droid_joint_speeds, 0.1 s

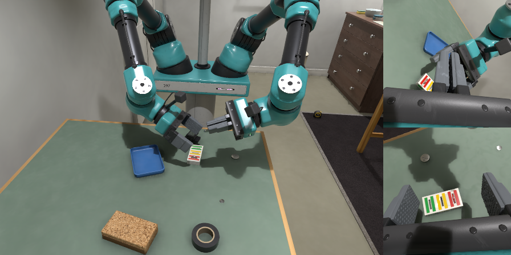R joints -6 55 86 65 40 53, 684 4 89, 22 83 -51, 97 -23 5, 94. L joints 0 54 73 66 59 97, 743 60 166, 20 -94 -28, -74 -33 58, 2. Camera 1310 47 537, -83 -6 -55, -9 100 2

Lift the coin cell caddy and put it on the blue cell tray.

[-0.03, 0.08, -0.04, -0.43, 0.18, 0.29, 0.00, 0.00, -0.03, 0.07, 0.05, -0.06, -0.14, 1.00]
